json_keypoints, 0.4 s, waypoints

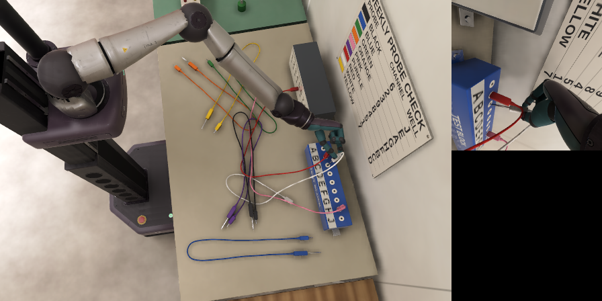R 765 -196 146, 25 -89 -38, 96 27 0, 2, tips 10 34 125, 16 57 127, 7 45 62, -10 43 56, -22 42 51. Base. Camera 422 -490 1168, 0 33 -94, 99 -14 -5
{"arm": {"points": [735.9, -88.8, 190.7, 754.8, -199.0, 145.7, 776.0, -193.2, 145.7], "thumb": [10.4, 34.0, 125.2], "index": [16.0, 56.7, 126.8], "middle": [6.7, 45.2, 62.3], "ring": [-10.0, 43.0, 55.9], "little": [-21.8, 41.8, 50.8]}, "base": [0.0, 0.0, 0.000]}

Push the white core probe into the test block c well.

{"arm": {"points": [734.2, -89.4, 183.4, 754.1, -199.3, 138.3, 773.6, -193.9, 138.4], "thumb": [16.4, 51.0, 120.2], "index": [18.7, 39.9, 120.8], "middle": [6.7, 45.3, 62.3], "ring": [-10.1, 43.3, 55.7], "little": [-21.1, 41.0, 51.6]}}
